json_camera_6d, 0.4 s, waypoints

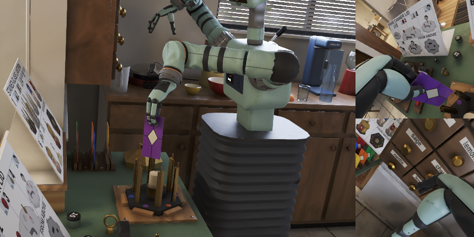R -63 -360 1795, -11 95 30, -96 -3 -26, 81, tips 13 -10 103, 18 89 104, 3 90 105. L -65 8 1188, -11 95 30, 37 -24 90, 0, tips 13 -34 104, 18 -45 104, 4 -44 104. Base. Camera 649, 11 -95 -30
{"right": {"position": [-0.063, -0.360, 1.795], "rotation": [0.240, 0.316, -0.918, -0.965, -0.029, -0.262], "gripper": 0.081, "thumb": [0.013, -0.010, 0.103], "index": [0.018, 0.089, 0.104], "middle": [0.003, 0.090, 0.105]}, "left": {"position": [-0.065, 0.008, 1.188], "rotation": [-0.924, -0.207, 0.321, 0.366, -0.238, 0.900], "gripper": 0.000, "thumb": [0.013, -0.034, 0.104], "index": [0.018, -0.045, 0.104], "middle": [0.004, -0.044, 0.104]}, "base": [0.000, 0.000, 0.000]}

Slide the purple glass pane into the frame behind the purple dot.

{"right": {"position": [-0.064, -0.359, 1.796], "rotation": [0.240, 0.315, -0.918, -0.965, -0.028, -0.262], "gripper": 0.081, "thumb": [0.013, -0.010, 0.103], "index": [0.018, 0.089, 0.104], "middle": [0.003, 0.090, 0.105]}, "left": {"position": [-0.064, 0.018, 1.186], "rotation": [-0.934, -0.197, 0.300, 0.342, -0.240, 0.908], "gripper": 0.001, "thumb": [0.014, -0.043, 0.101], "index": [0.017, -0.041, 0.103], "middle": [0.004, -0.040, 0.103]}, "base": [0.000, 0.000, 0.000]}
